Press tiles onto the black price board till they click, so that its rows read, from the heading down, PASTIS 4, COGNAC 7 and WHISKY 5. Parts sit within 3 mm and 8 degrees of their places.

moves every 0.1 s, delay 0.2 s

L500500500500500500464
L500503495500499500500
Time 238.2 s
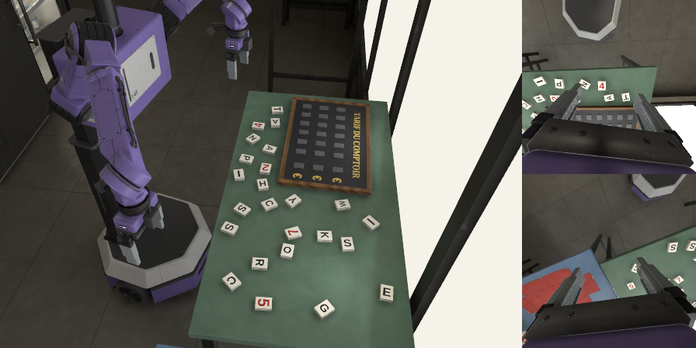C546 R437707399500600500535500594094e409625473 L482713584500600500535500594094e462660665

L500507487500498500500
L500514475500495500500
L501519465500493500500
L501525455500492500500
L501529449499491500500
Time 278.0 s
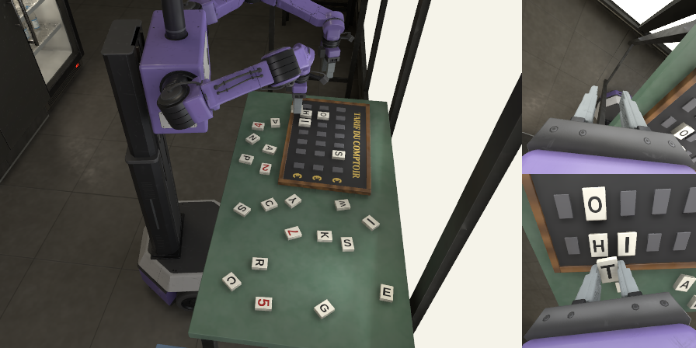C546 R538755583500600500498500400032e515663512 L569755643500600500524500403041e493677668

R548501464499505499500
R548501464500505499500
R545504466500505500500
R540509470500505500500
R532512476500504499500e505519496
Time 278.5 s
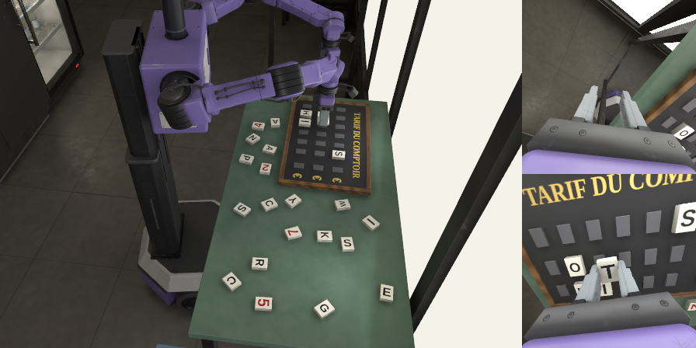C546 R561755566500600500489500401032e518668501 L569755643500600500524500403041e493677668

R523512484500503499500
R513509490
hold
hold
hold
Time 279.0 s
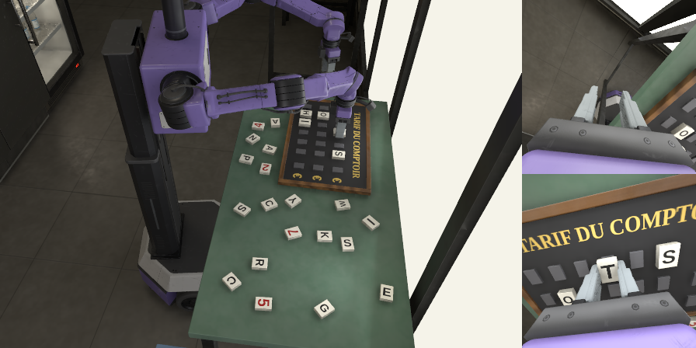C546 R573760557500600500484500401032e519675499 L570755643500600500524500403041e493677668

hold
hold
R500503500
R501506501
R500508501
R500508500
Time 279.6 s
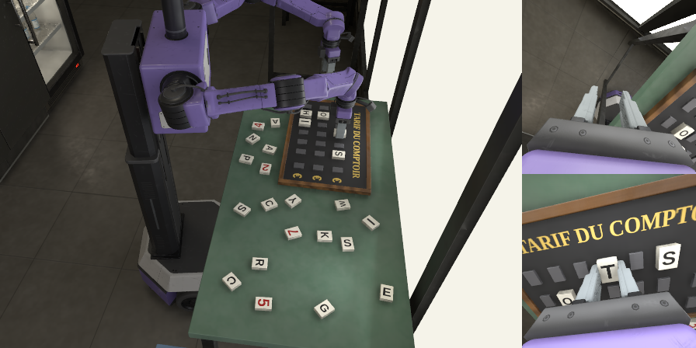C546 R573761557500600500484500401032e519675499 L569755643500600500524500403041e493677668

R500509500
R500510500
R500513500
R500517500
R500517500
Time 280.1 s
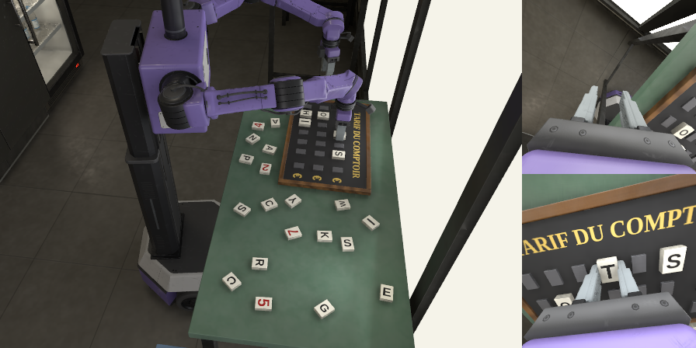C546 R573763557500600500484500401032e519677500 L569755643501600500524500403041e493677668

hold
hold
R500508500
R500500500
R500498500
R500497500
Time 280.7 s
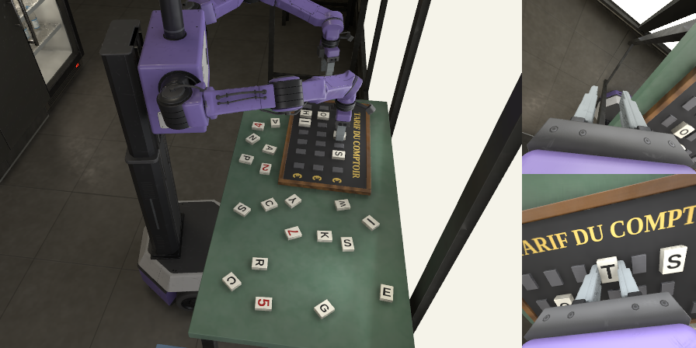C546 R573764557500600500484500401032e519678501 L569755643501600500524500403041e493677668

hold
hold
hold
R500497500500500501510
R500497500500500501509
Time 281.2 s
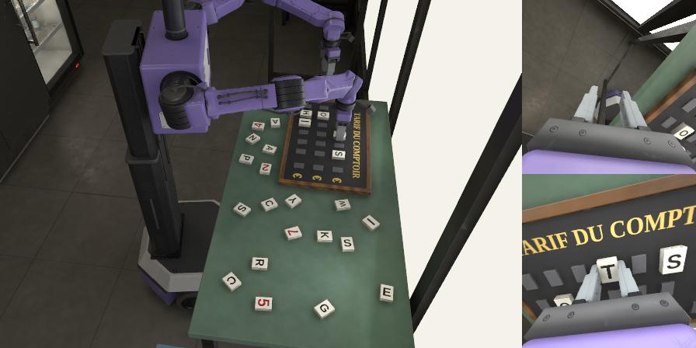C546 R573764557500600500484500401032e519677500 L570755643500600500524500403041e492677668

R499497500
R499493500
R500486498500501500500
R501484491500507499500
R502486481500513500500
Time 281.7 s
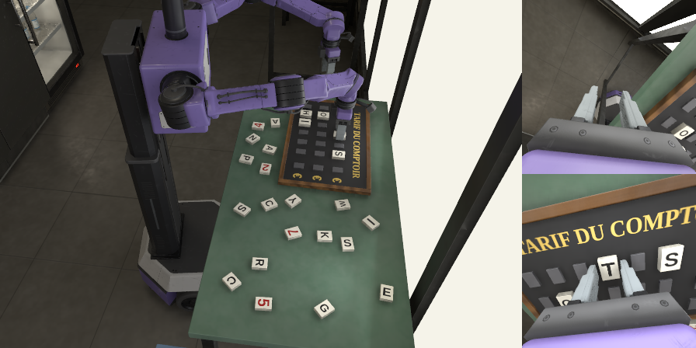C546 R573761557499600500484500401041e519676500 L570755643500600500524500403041e493677668

R503490468500522500500e499488475
R506492457500530500517
R507495447500536500500
R507498441500540501500
R508499438500542501500
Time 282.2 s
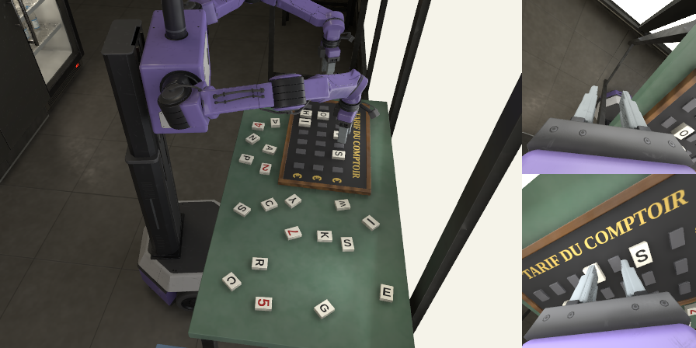C546 R575756544500600500454500411057e518670491 L569755643500600500524500403041e493677668

R508500438500543501500
R508500438499543500500e491492471
R508500437499543500500
R508500437499542500500
R508500437500542501500
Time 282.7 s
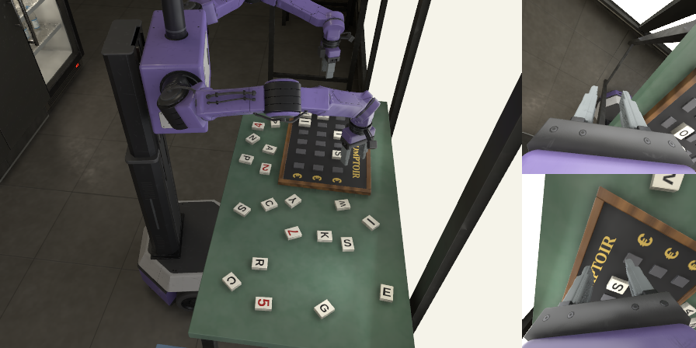C546 R578755515500600500408500462058e515663476 L569755643500600500524500403041e493677668

R508500438500542501500
R508500438500542500500
R508500438499542500500e492503482
R508502439499542500500
R507507444500539500500
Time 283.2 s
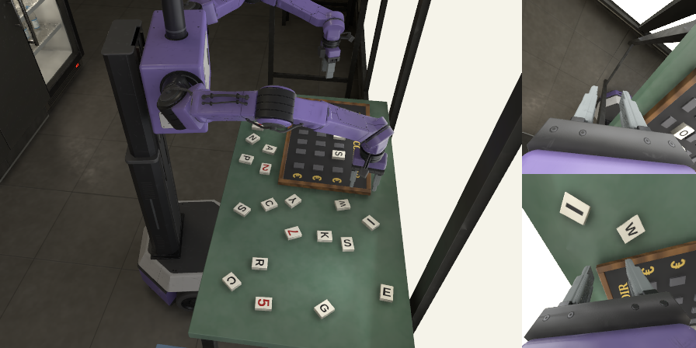C546 R582755485500600500405500530058e510662466 L569755643500600500524500403041e493677668

R506511452500534500500
R505512465500525500500
R503511477499517500500
R502506488499509500500
hold
